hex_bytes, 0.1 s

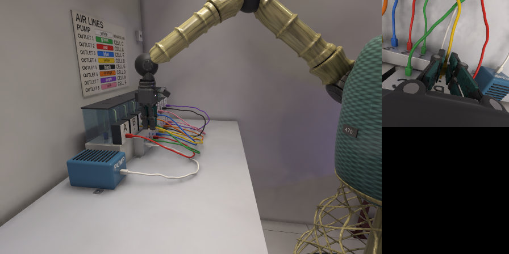R -164 242 834, 1 100 0, -16 0 -99, 13. Base. Camera 379, 0 29 96, 100 -1 0

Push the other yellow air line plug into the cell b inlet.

7EB806815800800800FFF800800800
